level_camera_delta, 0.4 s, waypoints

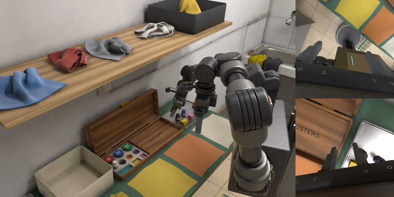R 153 966 1429, -32 95 4, 11 0 99, 39. L 200 605 843, 0 100 0, 32 0 95, 110. Base. Camera 1060, 0 52 86, 100 0 0

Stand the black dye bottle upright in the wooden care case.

R540505539500500498500 L500500500 B500500500
